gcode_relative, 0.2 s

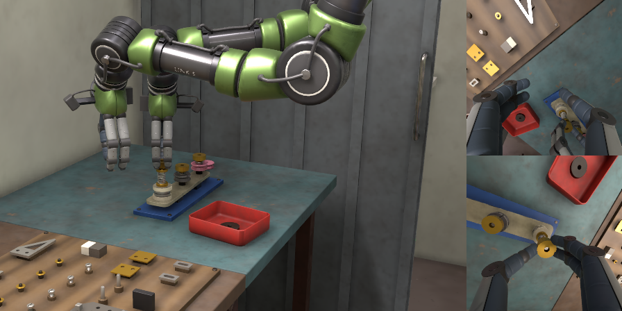R 569 57 112, -8 16 -98, -44 88 18, 18, tips 0 -17 143, 12 18 145, -12 19 146. L 600 199 154, 0 0 -100, 73 -68 0, 46, tips 0 32 146, 12 -31 146, -12 -31 147. Base. Camera -100 1277 560, 37 -88 -30, -92 -39 2

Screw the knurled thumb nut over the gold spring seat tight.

T1 G91 G1 X-1.1 Y0.0 Z-0.1 A-0.1 B-0.1 C-23.5 S3.4
T2 G91 G1 X0.0 Y0.0 Z0.0 A0.0 B0.0 C0.0 S45.5
